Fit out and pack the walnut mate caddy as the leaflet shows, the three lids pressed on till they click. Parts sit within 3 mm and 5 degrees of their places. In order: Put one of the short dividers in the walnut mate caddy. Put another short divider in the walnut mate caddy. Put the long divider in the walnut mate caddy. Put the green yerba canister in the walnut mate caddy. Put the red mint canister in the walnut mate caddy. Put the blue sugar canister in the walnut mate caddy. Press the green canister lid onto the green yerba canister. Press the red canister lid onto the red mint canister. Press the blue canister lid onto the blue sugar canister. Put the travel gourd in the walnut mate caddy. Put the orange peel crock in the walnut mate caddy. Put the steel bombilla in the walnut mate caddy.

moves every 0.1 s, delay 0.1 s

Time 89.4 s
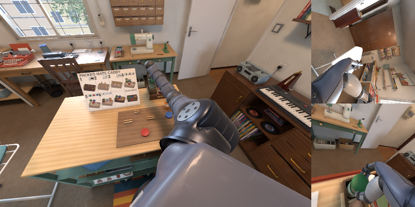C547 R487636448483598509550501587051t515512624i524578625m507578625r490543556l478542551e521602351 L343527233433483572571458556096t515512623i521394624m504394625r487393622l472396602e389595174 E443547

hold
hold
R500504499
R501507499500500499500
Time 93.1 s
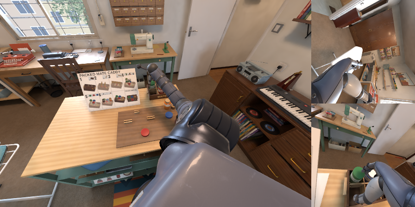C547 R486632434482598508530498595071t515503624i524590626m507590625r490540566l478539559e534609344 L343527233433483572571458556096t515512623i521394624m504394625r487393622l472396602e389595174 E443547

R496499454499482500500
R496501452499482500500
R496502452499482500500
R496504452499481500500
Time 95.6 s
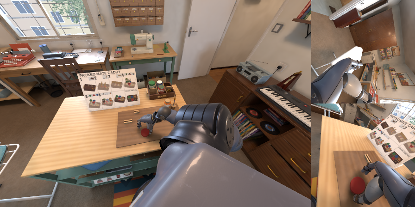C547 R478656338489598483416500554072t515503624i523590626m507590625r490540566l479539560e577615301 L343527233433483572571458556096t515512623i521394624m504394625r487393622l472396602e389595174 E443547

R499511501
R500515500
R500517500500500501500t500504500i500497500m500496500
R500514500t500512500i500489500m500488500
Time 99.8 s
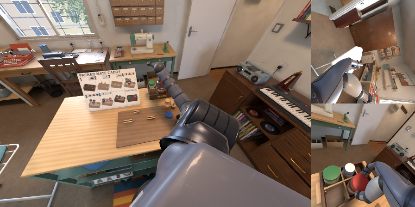C547 R508631432486598513565499576051t515514624i524580625m506579625r490543556l478542551e540612340 L343527233433483572571458556096t515512623i521394624m504394625r487393622l472396602e389595174 E443547

R502515505
R501514501501501500500
R500509499
hold
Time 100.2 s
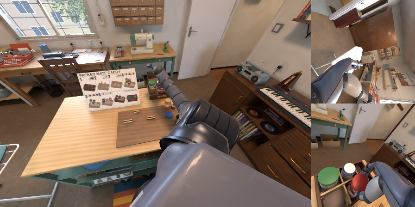C547 R509637434487598514568499573051t515514624i524580625m506579625r490543556l478542551e537612341 L343527233433483572571458556096t515512623i521394624m504394625r487393622l472396602e389595174 E443547

hold
R500501500
hold
R500504499t501529494i498485498m501486497
R499506497
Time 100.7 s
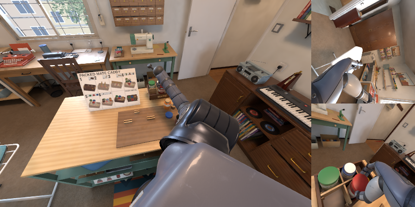C547 R509637434487598514568499573051t515514624i524580625m506579625r490543556l478542551e537613340 L343527233433483572571458556096t515512623i521394624m504394625r487393622l472396602e389595174 E443547

R499507498
R500508499
R501508500
R501507500
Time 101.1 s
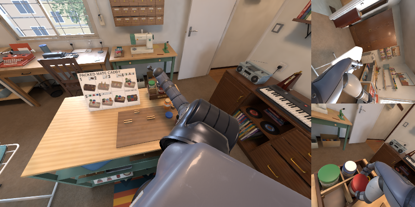C547 R508640433487598514568499573051t514514624i524580625m507579625r490543556l478542551e537614339 L343527233433483572571458556096t515512623i521394624m504394625r487393622l472396602e389595174 E443547

R500508500
R500509500
R500511500
R500513500
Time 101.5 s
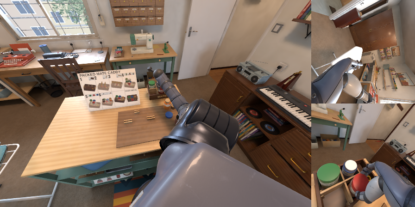C547 R509642434486598515568499573051t515514624i524580625m507579625r490543556l478542551e537614339 L343527233433483572571458556096t515512623i521394624m504394625r487393622l472396602e389595175 E443547

R500513500t503531493i498484497m500484496
hold
hold
R500506500499500500500t502532492i498484497
R500502500t502525495i498488498m500488497
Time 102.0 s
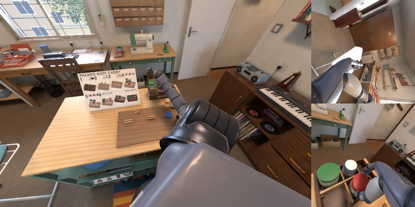C547 R509643434486598515568498573051t515513624i524579625m507579625r490543556l478542551e537615339 L343527233433482572571458556096t515512623i521394624m504394625r487393622l472396602e389595175 E443547

R500502501500500500500t500508499i499496499m500496499
Rt500499500i500501500m500501500
Rt500498500i500502500m500502500
Rt500498500i500504500m500503500
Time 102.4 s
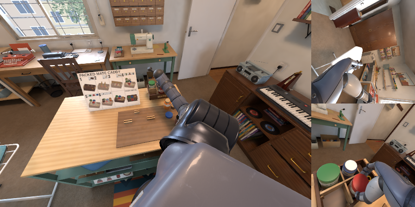C547 R509642433486598515568498573052t515512624i524579625m507579625r490543556l478542551e537615338 L343527233433483572571458556096t515512623i521394624m504394625r487393622l472396602e389595174 E443547

Rt500497500i500504500m500504500
Rt500491500i500509500m500510500r500498504l500498504
Rt500493500i500506500m499507500r500499503l500499503
Rt500496500r500498507l501498506
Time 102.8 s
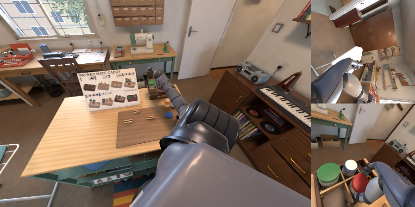C547 R509643433486598515568498573062t515508624i524585625m507585625r490542557l478542551e537615338 L343527233433483572571458556096t515512623i521394624m504394625r487393622l472396602e389595174 E443547

hold
R500499500r500500504l500500503
R500494500r500500502l500500502e503495504
R500488499r500500502l500500502
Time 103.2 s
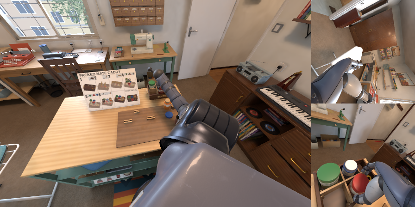C547 R509642433486598515568498573071t515504624i524589625m506589625r490541563l478540557e537615338 L343527233433483572571458556096t515512623i521394624m504394625r487393622l472396602e389595174 E443547

R496480493l501499502
R492474484i500501500m500501500r500500502
R488472471
R486475460
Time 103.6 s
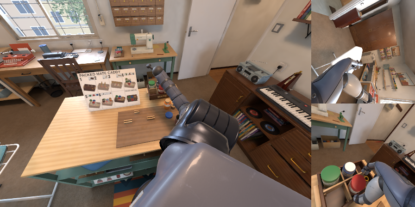C547 R507634430486598515568498573071t515504624i524589625m506589625r490541565l479539559e538614339 L343527233433483572571458556096t515512623i521394624m504394625r487393622l472396602e389595174 E443547

R489479453
R495484450499499501500e510509486
R502491447e515510482
R509497447
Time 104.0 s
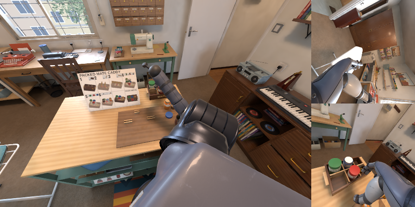C547 R502624411486598516568498574071t515504624i524590625m506590625r490541566l479539559e541618333 L343527233433483572571458556096t515512623i521394624m504394625r487393622l472396602e389595174 E443547

R516506449
R522514453498500500500
R526524459
R527532465e529508449
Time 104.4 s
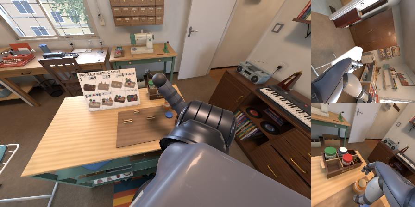C547 R509625389485598515567499574071t515504624i524590625m506590625r490541566l479539559e550624319 L343527233433483572571458556096t515512623i521394624m504394625r487393622l472396602e389595174 E443547

R525540473e527504448
R522545481e521502451
R516547488e514501460
R509544493500499500500e508500471
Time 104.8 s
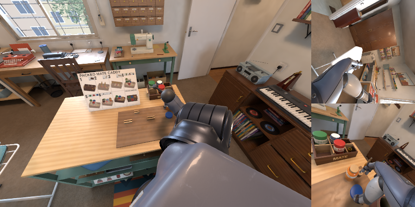C547 R519641376485598514567500574071t515504624i524590625m506590625r490541566l479539559e561627297 L343527233433483572571458556096t515512623i521394624m504394625r487393622l472396602e389595174 E443547

R504533497e504500483
R502521499
R501510499
hold
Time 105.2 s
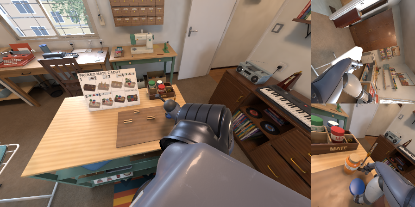C547 R522655374485598514566500575071t515504624i524590625m506590625r490541566l479539559e563627287 L343527233433483572571458556096t515512623i521394624m504394625r487393622l472396602e389595174 E443547

R500501500
hold
R500502500
R500506500
R499511500500501501500
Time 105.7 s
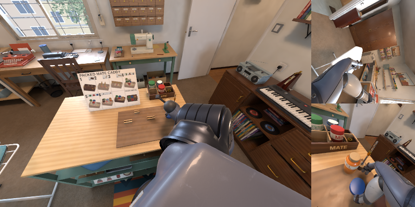C547 R522656374485598514567500575071t515504624i524590625m506590625r490541566l479539559e563627287 L343527233433483572571458556096t515512623i521394624m504394625r487393622l472396602e389595174 E443547

R499516500
R500518500t500505500i500494500m500496500
R500515500t500513500i500486500m500488500
R500511500m500488500
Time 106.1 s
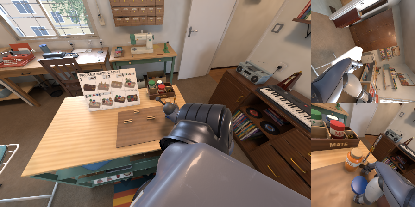C547 R522662374484598514567500574070t515504624i524589625m506590625r490541566l479539559e562628285 L343527233433483572571458556096t515512623i521394624m504394625r487393622l472396602e389595174 E443547

Rt500511500i500494500m500489500
Rt500499500i499500500m500501500
Rt501513499i499493500m500495499r500500499l500500499
Rt502528495i498486498m500488497r500500497l500500497
Rt503538490i498481496m500482495l501500497
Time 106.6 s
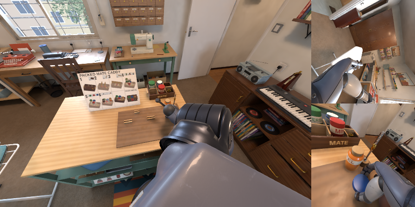C547 R522664375484598514567500574054t515511624i524580625m506581625r490541566l479539559e561628285 L343527233433483572571458556096t515512623i521394624m504394625r487393622l472396602e389595174 E443547

Ri498481497r500500497
Rt503538490i498480496m499481495r500500497l501501497
R500497500t502537490
R500489500r500500497
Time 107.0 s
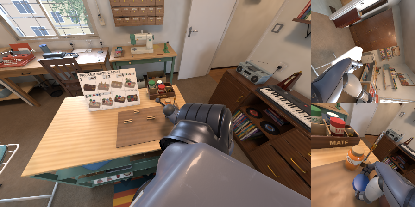C547 R522664374484598514567500574051t516514624i524579625m506580625r490541563l479539557e561628284 L343527233433483572571458556096t515512623i521394624m504394625r487393622l472396602e389595174 E443547

R498476502t502535491i498481497m500482496r500500497l500500498e504497512
R495464505500499500500t502533492i498482497m501484496l500500498
R492457509t502531493i498484497r500501497l500500498
R487455513500499500500t502529494m501485497l500501498
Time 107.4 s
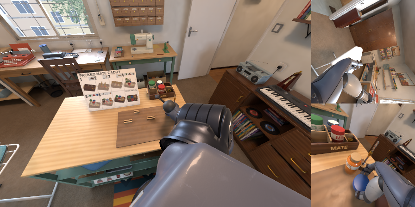C547 R521654375484598514567500574050t515514624i524578625m505580625r490541559l479540553e562627289 L343527233433483572571458556096t515512623i521394624m504394625r487393622l472396602e389595174 E443547

R483457519499498500500t501528494i498485498m500486497e487497547
R481460524499497499500t501527495i499486498r499501499e485494552
R480463528t501526495m500487497l500501499e481491552
R480466531500498500500t502526495r499501499e479488551
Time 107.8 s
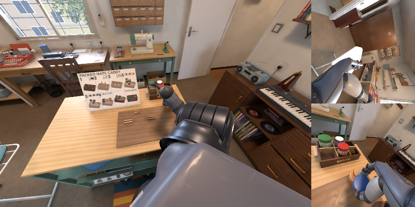C547 R514635383484598513565500576051t514513624i524579625m506580625r490542557l479541551e557626307 L343527233433483572571458556096t515512623i521394624m504394625r487393622l472396602e389595174 E443547

R480469535500497500500r500501499e479484548
R481473539500496500500t502528494m500486496e480481545
R483478542500496500500t503530493i498485497m500485496e481479541
R486482545500497500500i497484497e482478536
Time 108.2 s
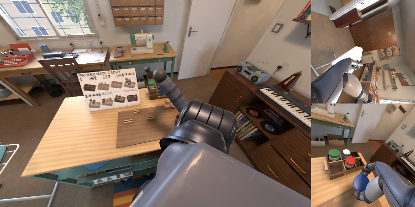C547 R505620398484598512561500579051t514513624i525578625m506580625r490543556l478542550e547620328 L343527233433483572571458556096t515512623i521394624m504394625r487393622l472396602e389595174 E443547

R489487548500497500500t503531493e484477532
R492492550501496500500
R495498550501496501500
R499503551501497501500
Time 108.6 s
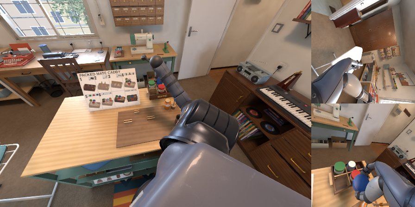C547 R500614419484598510557501582051t514513624i524578625m506580625r490543556l478542550e540610342 L343527233433483572571458556096t515512623i521394624m504394625r487393622l472396602e389595174 E443547

R504511550501497500500
R507519547501496500500
R509528542501496500500
R510535535501497500500
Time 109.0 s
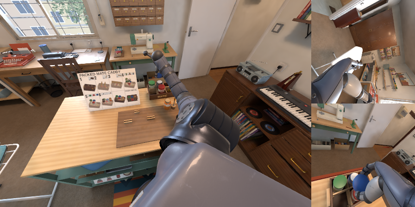C547 R501617441483598509553501585051t514513624i524578625m506580625r490543556l478542550e534602350 L343527233433483572571458556096t515512623i521394624m504394625r487393622l472396602e389595174 E443547

R508540523
R504540512
R501531504
R500520500
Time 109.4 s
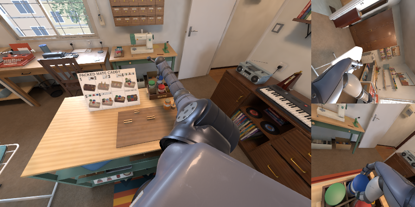C547 R505633452483598508551501586051t514513624i524578625m506580625r490543556l478542550e531600352 L343527233433483572571458556096t515512623i521394624m504394625r487393622l472396602e389595174 E443547

R500511500
hold
hold
R500501499
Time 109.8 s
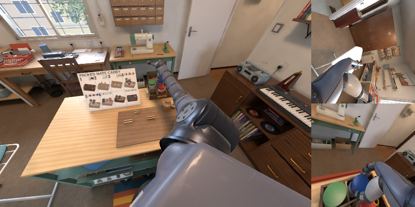C547 R505638452483598509551501586051t514513624i524578625m506580625r490543556l478542550e530601351 L343527233433483572571458556096t515512623i521394624m504394625r487393622l472396602e389595174 E443547

hold
hold
R499503500501499500500
R498505500
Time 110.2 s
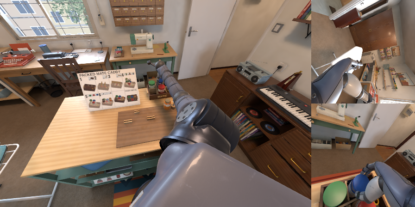C547 R505638452483598509550500586051t514513624i524578625m506580625r490543556l478542550e530602351 L343527233433483572571458556096t515512623i521394624m504394625r487393622l472396602e389595174 E443547

R498507500501500501500
R499507499501500501500
R500507499
R501506500
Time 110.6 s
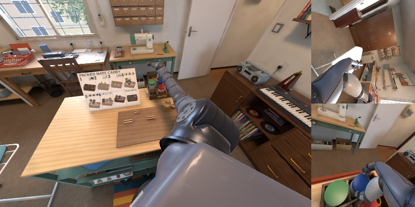C547 R504640452482598511550500587051t514513624i524578625m506580625r490543556l478542550e531603350 L343527233433483572571458556096t515512623i521394624m504394625r487393622l472396602e389595174 E443547

R501507501t504531493m499485496
R500509500
R500511500
R500513500
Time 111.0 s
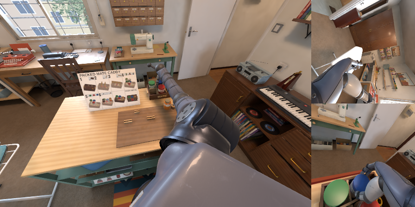C547 R504642452482598511550499587051t515513624i524578625m506579625r490543556l478542550e530603350 L343527233433483572571458556096t515512623i521394624m504394625r487393622l472396602e389595175 E443547

R500513500
hold
Rt501532492
hold
R500510500
R500506500499500500500
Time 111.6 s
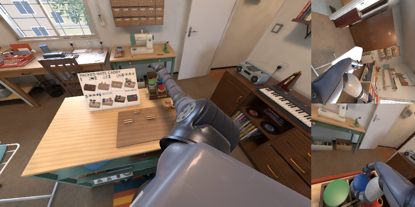C547 R504643453482598512550498587050t516513624i524578625m505579624r490543556l478542550e530604350 L343527233433483572571458556096t515512623i521394624m504394625r487393622l472396602e389595175 E443547

R500502500500499500500t500525495i499488498m500489498
R500501501t500508500i500496500m500496500
R500502500500500500500t500499500i500501500m500501500
R500502500t500498500i500502500m500502500
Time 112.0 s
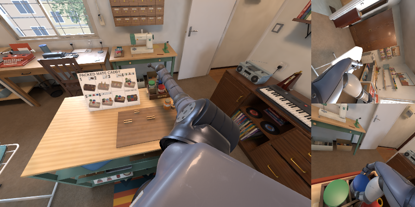C547 R504642452482598512549498587052t516512624i524578625m505579625r490543556l478542550e531604349 L343527233433483572571458556096t515512623i521394624m504394625r487393622l472396602e389595174 E443547

Rt501498500i500504500m500503500
Rt500497500i500504500m500504500
Rt500491500i500509500m500510500r500500503l500499503
Rt499494500m501507500r500499504
